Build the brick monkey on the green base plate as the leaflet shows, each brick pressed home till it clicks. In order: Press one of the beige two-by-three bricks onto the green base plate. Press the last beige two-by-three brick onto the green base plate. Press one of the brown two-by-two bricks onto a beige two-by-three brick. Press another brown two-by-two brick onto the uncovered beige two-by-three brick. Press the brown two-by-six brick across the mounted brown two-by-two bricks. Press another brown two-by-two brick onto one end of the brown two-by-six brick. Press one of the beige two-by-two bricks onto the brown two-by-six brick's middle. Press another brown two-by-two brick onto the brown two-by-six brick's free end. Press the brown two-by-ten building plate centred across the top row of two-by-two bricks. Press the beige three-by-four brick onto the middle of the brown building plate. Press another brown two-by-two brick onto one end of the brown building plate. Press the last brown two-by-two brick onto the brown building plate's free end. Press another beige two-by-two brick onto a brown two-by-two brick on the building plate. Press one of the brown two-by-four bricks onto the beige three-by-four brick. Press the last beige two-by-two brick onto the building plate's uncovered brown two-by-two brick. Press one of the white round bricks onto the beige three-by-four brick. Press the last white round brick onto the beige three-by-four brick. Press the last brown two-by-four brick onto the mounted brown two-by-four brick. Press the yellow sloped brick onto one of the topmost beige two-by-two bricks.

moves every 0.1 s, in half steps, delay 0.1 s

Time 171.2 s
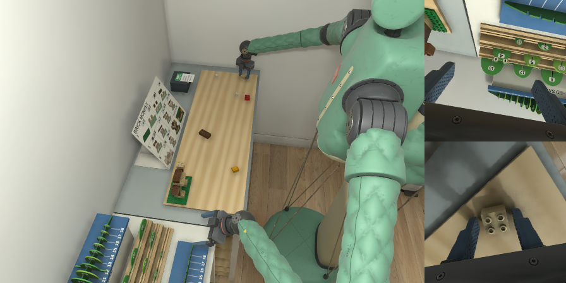C550 R549834671500600500580500440047e654728623 L483793384426564518476500403110e574705271

R501496498500500500460
R502496500500500500460
R502496500500500500490
R501492498500500500490
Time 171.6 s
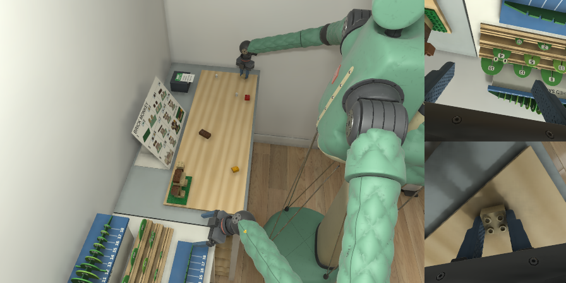C550 R549834671500600500580500440030e654728623 L483793384426564518476500403110e574705271

R498470492500500500490
R495446481502502500500
R484438451500506500500
R469448419500510500500
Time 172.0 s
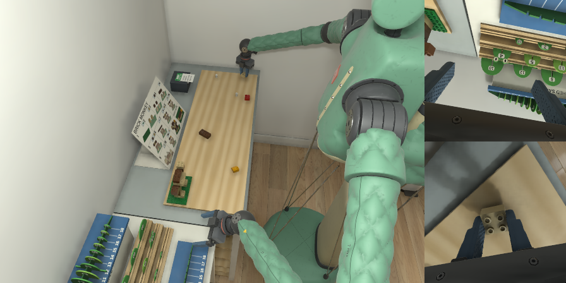C550 R548828668500600500580500439030e657723625 L483793384426564518476500403110e574705271

R463464402500514500500
R460476397500514500500
R459482395498514500500e487538481
R460482397498514500500e484542477
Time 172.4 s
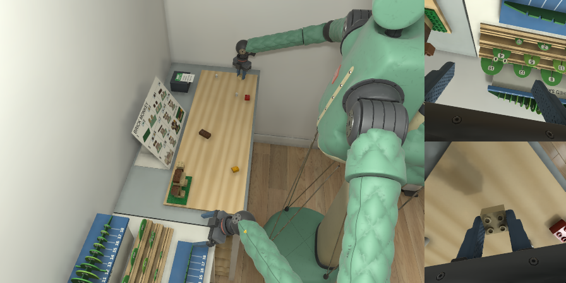C550 R540821648500600501574500432030e657726624 L483793384426564518476500403110e574705271

R459484393500514500500
R460482397500514500500
R461482394498514500500
R462482396500514500500
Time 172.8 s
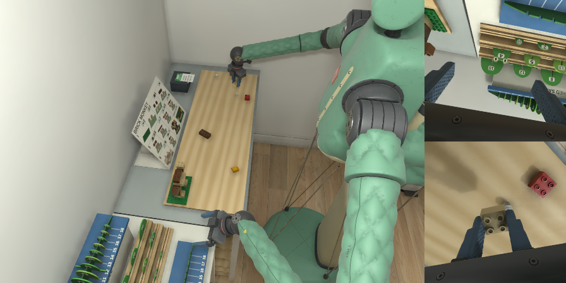C550 R531818627500600500566500425030e653734619 L483793384426564518476500403110e574705271

R459482393500514500500
R459482395500512500500
R460482397498512500500e459554459
R459484395500514500500
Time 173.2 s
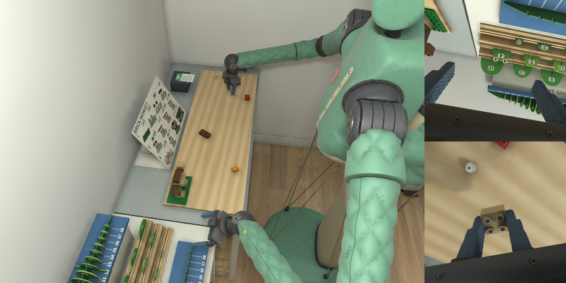C550 R522815605500600500558500419030e646744612 L483793384426564518476500403110e574705271

R460484397500514500500
R460482399500514502500
R461484394498514500500
R462484398498514500500
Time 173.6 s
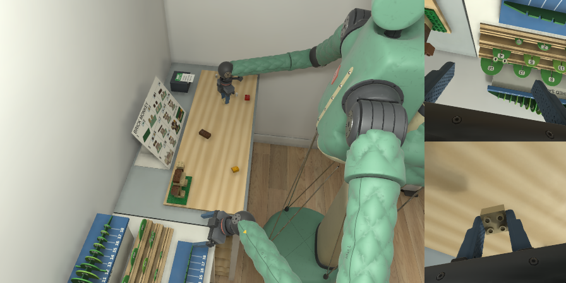C550 R513811583500600500550501413030e636754603 L483793384426564518476500403110e574705271

R459484395500514500500
R460482397500514500500e437550437
R460482397500512500500e436548434
R462484396500512500500
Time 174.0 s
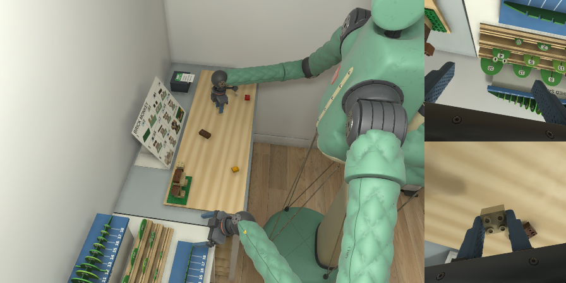C550 R504808561500600500541500409030e624764591 L483793384426564518476500403110e574705271

R460484399500514500500
R460484397498514500500
R460482399499514502500
R462484398500514500500
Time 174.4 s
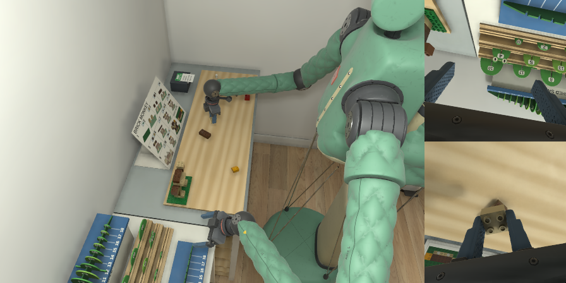C550 R495805539500600500532500405030e612771577 L483793383426564518476500403110e574705271

R462484398500514500500
R460482397500514500500
R460482399500514502500
R462484398500514500500
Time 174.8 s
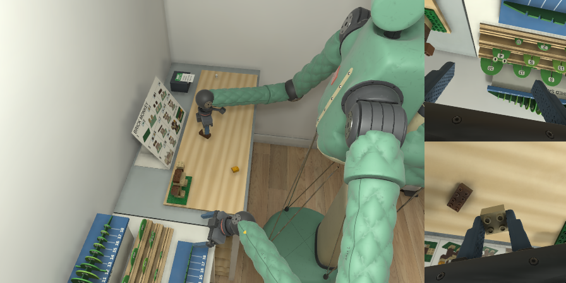C550 R486802518500600500522500402030e599775562 L483793383426564518476500403110e574705271

R461482394498514500500
R460482397498514500500
R461482401500512502500
R460482399500512502500
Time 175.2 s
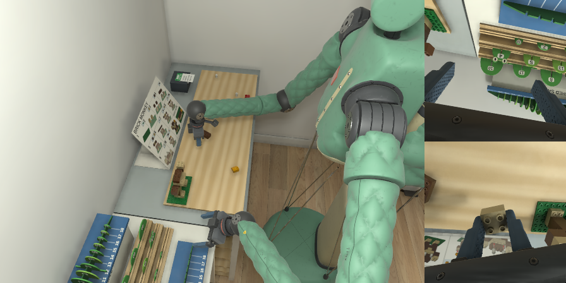C550 R477799496500600500512500401030e587777545 L483793383426564518476500403110e574705271

R462482396500514500500
R463484400500514500500
R460484399498514500500
R460486399499514502500
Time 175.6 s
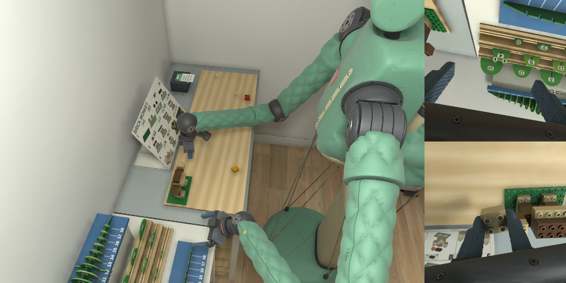C550 R468796475500600500502500400030e576776527 L483793383426564518476500403110e574705271

R462490398500514502500
R462492398500514500500
R460494399500512500500
R465502410500512502500
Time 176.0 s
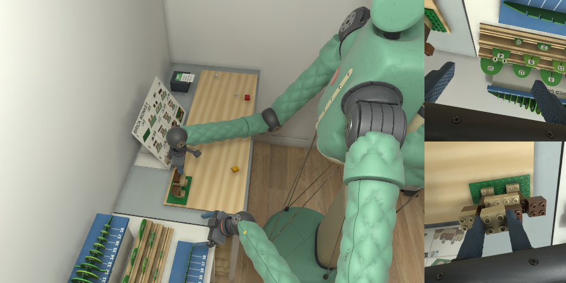C550 R459795453501600500491500400030e566772509 L483793383426564518476500403110e574705271

R475508432499510502500
R487514458498506500500
R495516481498504500500
R499514496
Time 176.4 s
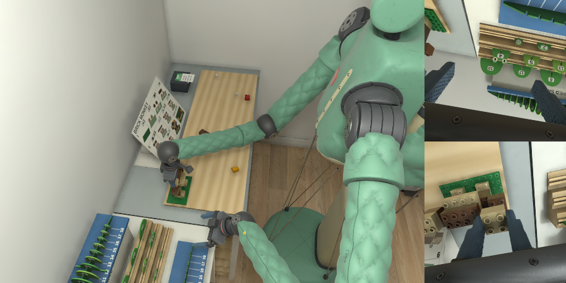C550 R454798440500600500485500401030e562769500 L483793383426564518476500403110e574705271

R502508501
hold
hold
hold
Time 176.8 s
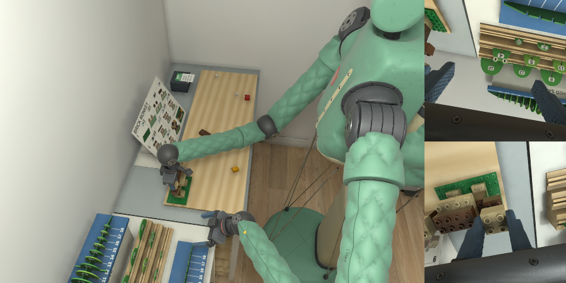C550 R454800439500600500485500401030e563770500 L483793383426564518476500403110e574705271

hold
R503496503
R503496505
hold
R503498503
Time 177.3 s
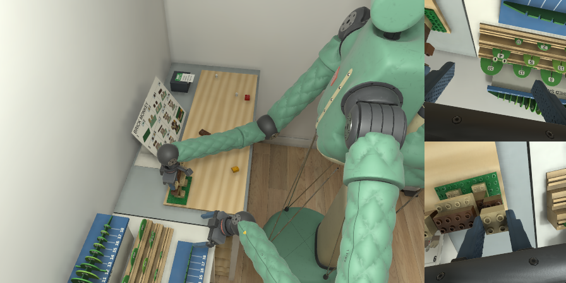C550 R454800440500600500485500401030e563770500 L483793383426564518476500403110e574705271

hold
hold
R500512502500498500500
R501528504
R501526504
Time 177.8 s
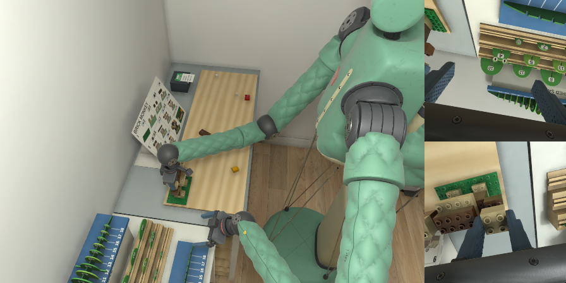C550 R454802440500600500486500401030e563770500 L483793383426564518476500403110e574705271

R502516501
R502508501
R502508501
R502510501
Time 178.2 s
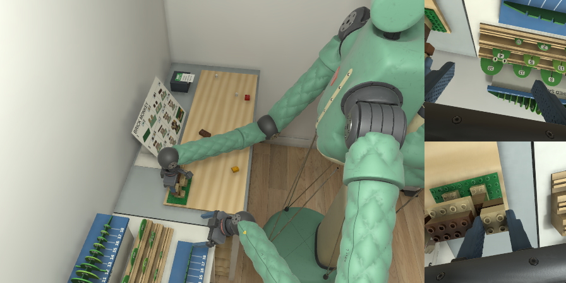C550 R454806440500600500486500401030e564770500 L483793383426564518476500403110e574705271

R502516501
R502516501
hold
hold
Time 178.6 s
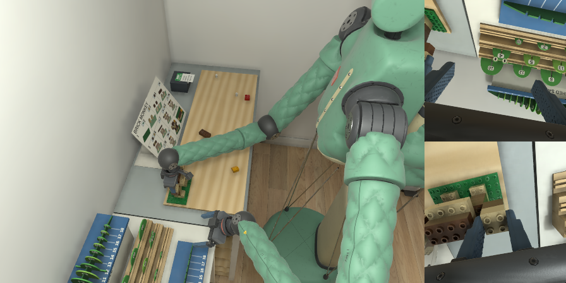C550 R454807440500600500486500401030e564770500 L483793384426564518476500403110e574705271

R502504501
R502498501500500500510
R502496501500500500507
hold
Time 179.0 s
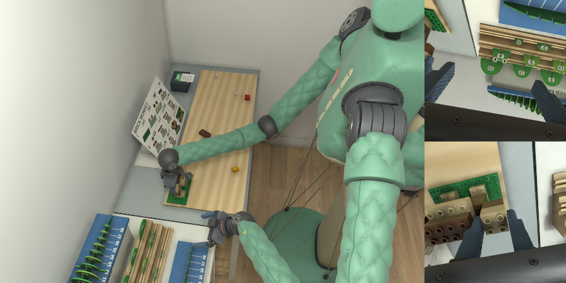C550 R454807440500600500486500401040e564770500 L483793383426564518476500403110e574705271

hold
R504490501
R505466503
R503438505500500500494
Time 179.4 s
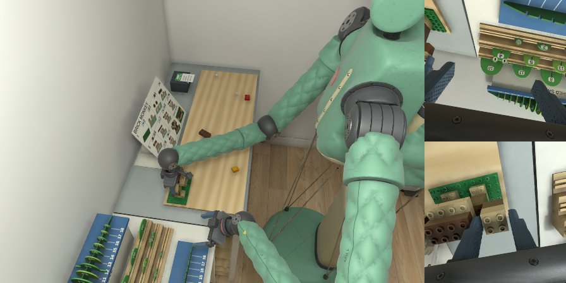C550 R454805440500600500486500401037e564770500 L483793383426564518476500403110e574705271

R510416522
R521414544
R535438574
R543466597500498500500e525516566
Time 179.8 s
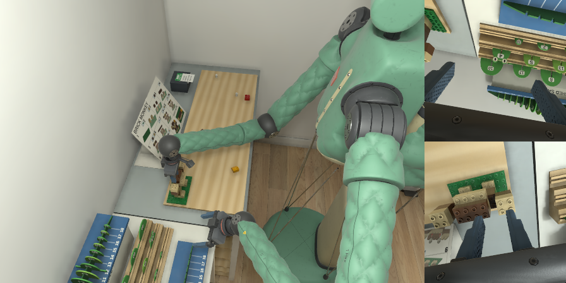C550 R457789448500600500486500401031e565771506 L483793383426564518476500403110e574705271

R547490608e535520576
R547500608e539518573
R549508605
R547510606
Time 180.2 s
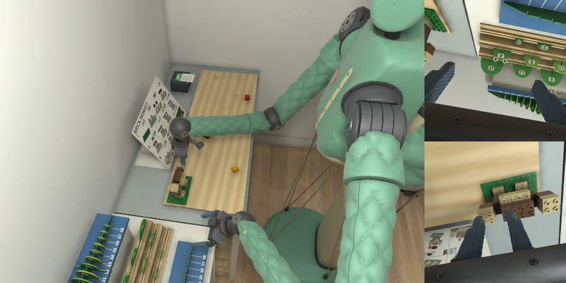C550 R467789471500600500487500401031e575776522 L483793384426564518476500403110e574705271

R546514604
R546514608
R547514608
R547514606
